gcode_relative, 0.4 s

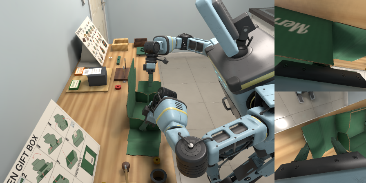R 460 -268 58, 6 37 -93, 11 92 38, 71. L 519 55 18, 51 -6 -86, 12 99 0, 2. Base. Camera 521 814 729, 1 -83 -56, -100 1 -4

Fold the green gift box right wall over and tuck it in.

T1 G91 G1 X5.1 Y48.2 Z47.2 A-3.7 B0.6 C-0.2 S70.0
T2 G91 G1 X0.0 Y0.0 Z0.0 A0.0 B0.0 C0.0 S0.0
